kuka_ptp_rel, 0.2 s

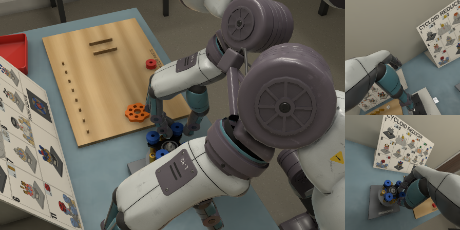R joints 147 24 -101 126 77 -102 131, 602 12 935, -1 -1 -100, 84 -54 0, 17, tips 22 37 154, 34 74 155, 9 75 156. L joints 111 56 -48 115 65 -97 47, 734 276 1047, 0 0 -100, -100 0 0, 119, tips 22 14 152, 30 -130 154, 6 -130 154. Torso joints 287. Camera 824 529 1538, -27 -65 -72, -93 37 1

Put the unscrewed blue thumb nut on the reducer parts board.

R: GRIP(1.3)
R: SET_thumb({thumb_x 0.1, thumb_y 6.8, thumb_z -1.6})
R: SET_index({index_x 0.3, index_y 0.1, index_z -0.7})
R: SET_middle({middle_x 0.1, middle_y 1.8, middle_z -1.3})
